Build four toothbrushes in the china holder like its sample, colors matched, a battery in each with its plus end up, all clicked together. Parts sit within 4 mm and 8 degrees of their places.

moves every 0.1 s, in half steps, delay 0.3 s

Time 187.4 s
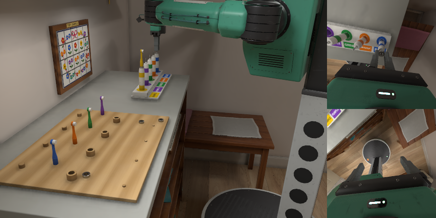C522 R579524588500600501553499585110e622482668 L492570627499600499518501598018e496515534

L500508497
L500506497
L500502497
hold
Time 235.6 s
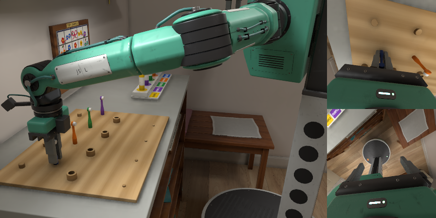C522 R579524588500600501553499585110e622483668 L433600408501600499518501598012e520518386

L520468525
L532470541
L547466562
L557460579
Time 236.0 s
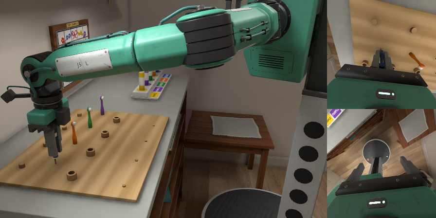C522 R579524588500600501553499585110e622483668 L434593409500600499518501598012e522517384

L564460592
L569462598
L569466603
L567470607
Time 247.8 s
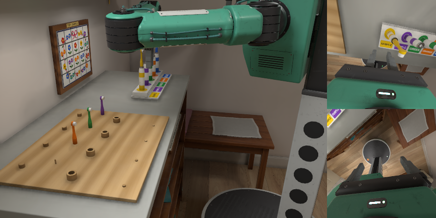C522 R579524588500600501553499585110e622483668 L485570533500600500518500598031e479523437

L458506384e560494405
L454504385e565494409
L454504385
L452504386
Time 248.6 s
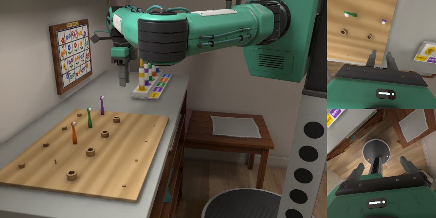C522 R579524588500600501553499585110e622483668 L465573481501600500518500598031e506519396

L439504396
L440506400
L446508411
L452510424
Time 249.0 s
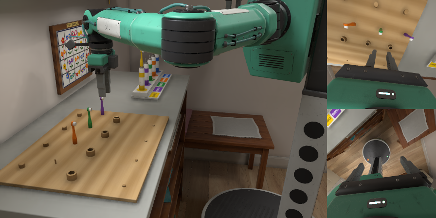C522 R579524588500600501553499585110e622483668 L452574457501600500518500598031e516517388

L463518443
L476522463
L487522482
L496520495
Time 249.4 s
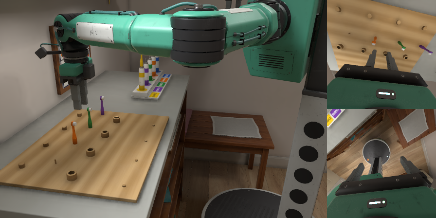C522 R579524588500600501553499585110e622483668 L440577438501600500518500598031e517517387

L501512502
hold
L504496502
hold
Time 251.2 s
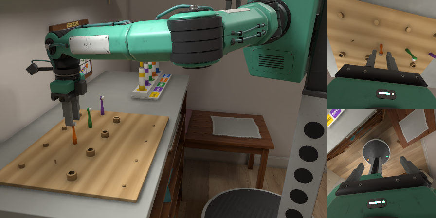C522 R579524588500600501553499585110e622483668 L438589435501600499518501598031e516518388

L503522500
L503508500
hold
L503498500
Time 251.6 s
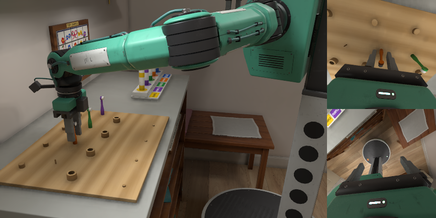C522 R579524588500600501553499585110e622483668 L438599435501600499518501598031e515519389

L503498500501500502469
hold
hold
hold
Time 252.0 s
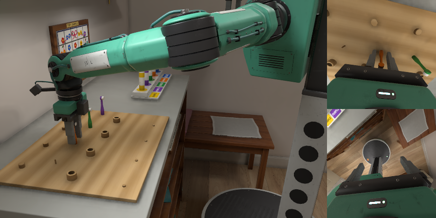C522 R579524588500600501553499585110e622483668 L438600435500600500518500598023e515519389

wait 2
L503484500
L503472500
L504468502
L507470510
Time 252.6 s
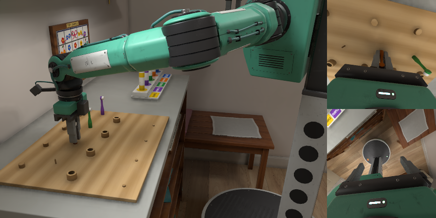C522 R579524588500600501553499585110e622483668 L438600435500600500518500598012e515519389

L518470524
L529468541
L546466560499500498500
L558462577
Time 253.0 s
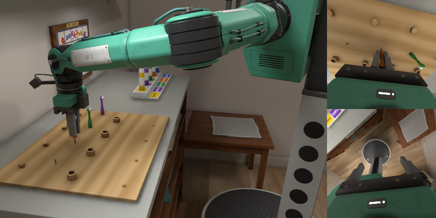C522 R579524588500600501553499585110e622483668 L439593436500600500518500598012e516518388

L564460589
L569462596
L571466599500500500500
L571472599
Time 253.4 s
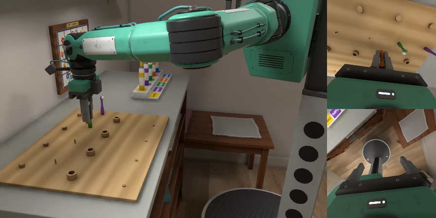C522 R579524588500600501553499585110e622483668 L448586451500600499518501598012e516518388

Re501502502 L571478602e456504534
L571482602
L572484606
L570492607502502499500
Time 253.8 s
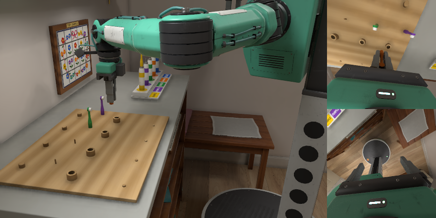C522 R579524588500600501553499585110e622483668 L463580472500600499518501598012e509520393

L566496605
L564498606e432512586
L560496610500502500500e429510600
L556496612e432510614
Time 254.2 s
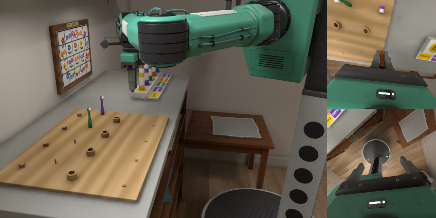C522 R579524588500600501553499585110e622483668 L478577495500600499518501598012e496522407

L550494614e439512621
L544492616e447508625
L535488617
L528484618500502500500
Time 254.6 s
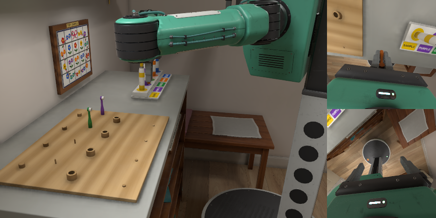C522 R579524588501600501553499585110e622483668 L490577520500600499519501598012e481524431

L521478621
L511474621503502500500
L502470619e495482617
L495466617
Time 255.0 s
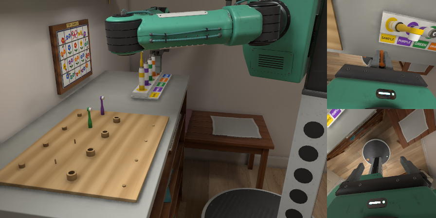C522 R579524588500600501553499585110e622483668 L497574546500600498520502598012e474524461

L488462617
L484462615
L478462610
L476466604
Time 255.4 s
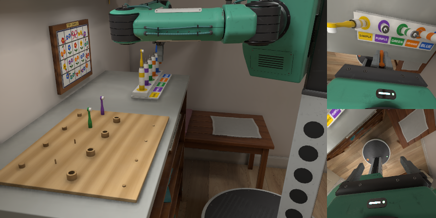C522 R579524588500600501553499585110e622483668 L497568573500600499520501598012e475520487

L476472589
L477480574
L480492554
L484504536
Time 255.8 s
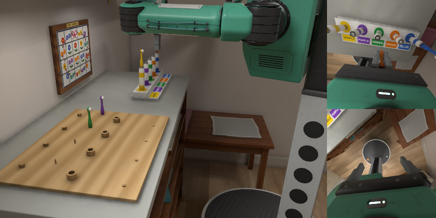C522 R579524588500600501553499585110e622483668 L493560597500600499520501598012e480516508

L490514517
L497516502e502504503
L499510496
hold
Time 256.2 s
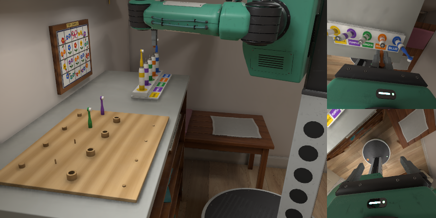C522 R579524588500600501553499585110e622483668 L489560608499600499520501598012e484516516

hold
hold
hold
hold
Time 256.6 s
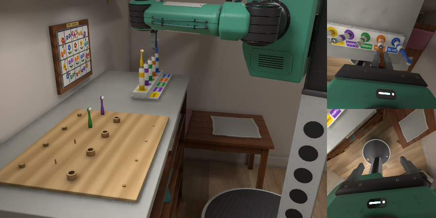C522 R579524588500600501553499585110e622483668 L489562608499600500520501598012e484516516

L498500494
L497500492
hold
hold
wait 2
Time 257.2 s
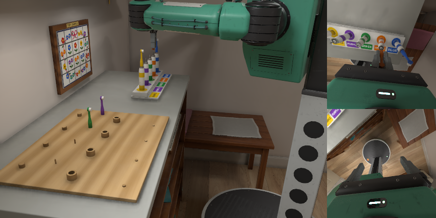C522 R579524588500600501553499585110e622483668 L489562608499600500520501598012e484516515

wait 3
L503502498
L503506498
L502506496
L500506497
L500506497
L500506497
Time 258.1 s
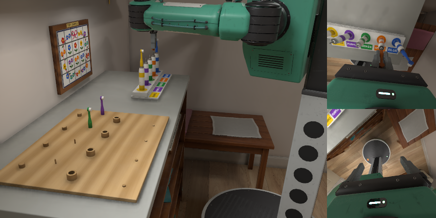C522 R579524588500600501553499585110e622483668 L489563608499600500520501598012e484517515

L500506497
L500504497
hold
hold
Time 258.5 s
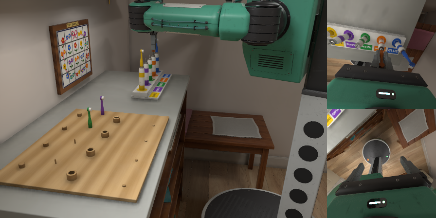C522 R579524588500600501553499585110e622483668 L489565608499600500520501598012e484518515

L500506497
L500510497
L500514497
L500518497
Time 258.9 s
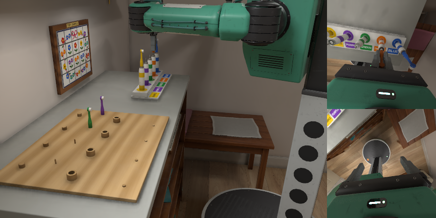C522 R579524588500600501553499585110e622483668 L489566608499600500520500598012e484518515

L500520497
L500520497
L501524494
L499528496
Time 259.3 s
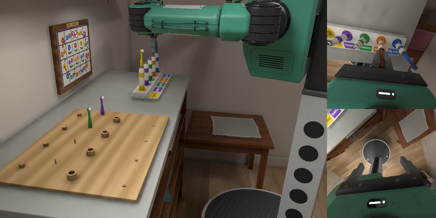C522 R579524588500600501553499585110e622483668 L489568608499600500520500598012e484519515

L499532496
L500534497
L500530497
L500528497
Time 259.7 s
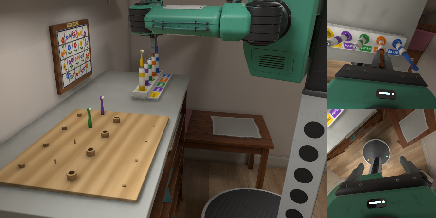C522 R579524588500600501553499585110e622483668 L489569608499600500520500598012e484520515

L499518496
L499508496
L499498496
L502490496
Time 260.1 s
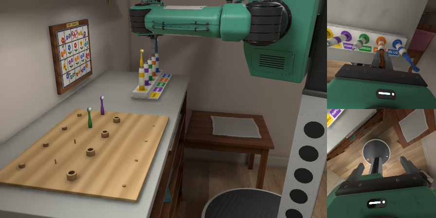C522 R579524588500600501553499585110e622483668 L489569608499600500520500598012e484520515

L502490496
hold
L502494496
hold
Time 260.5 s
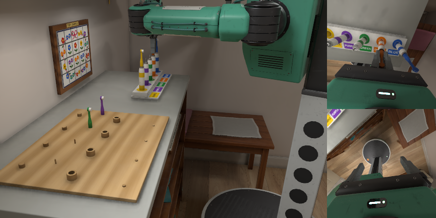C522 R579524588500600500553499585110e622483668 L489568608499600500520501598012e484520515

L500498497
hold
hold
L502502496
L500506497
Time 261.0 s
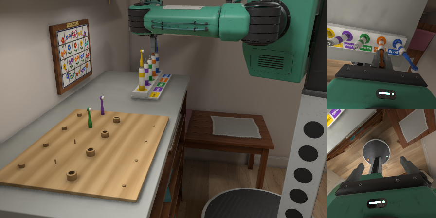C522 R579524588500600501553499585110e622483668 L489568608499600500520501598012e484520515

L500504497
L502500499500500500519
hold
L502498496
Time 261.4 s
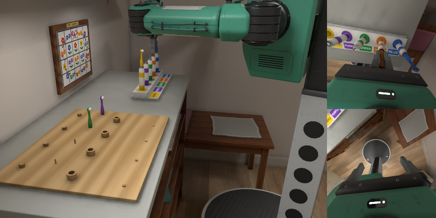C522 R579524588500600501553499585110e622483668 L489569608499600500520501598012e484520515

hold
hold
hold
L503494498e501492502
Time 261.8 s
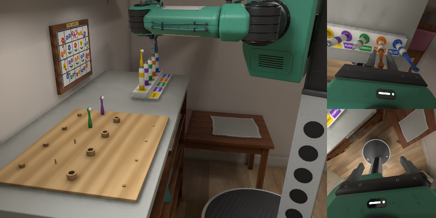C522 R579524588500600501553499585110e622483668 L489569608499600500520501598031e484520515

L509488496
L524484485
L537486473
L541488448
L537490421
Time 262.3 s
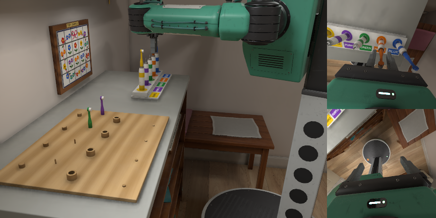C522 R579524588500600501553499585110e622483668 L490568607499600500520501598031e483519514

L519496397e469506416
L503502382e469506399
L490506374e472504387
L481506375
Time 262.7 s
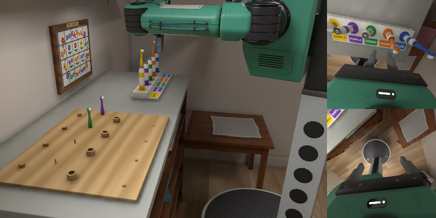C522 R579524588500600500553499585110e622483668 L498565595499600500520500598031e478519501

L475506377
L471506378
L468510377
L465510380e513500375
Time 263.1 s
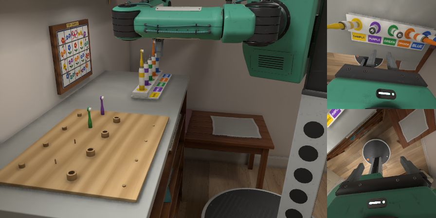C522 R579524588500600500553499585110e622483668 L496567568499600500520500598031e473521475

L462510382499498498500
L460508383
L458508384
L456508384
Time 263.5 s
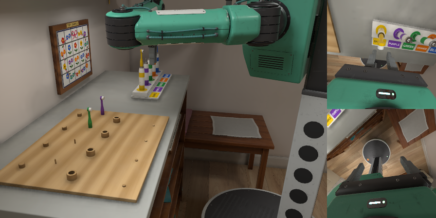C522 R579524588500600501553499585110e622483668 L488569542500600500520500598031e476521447

L454508388
L450506390498498501500e552488408
L447504393
L444504392
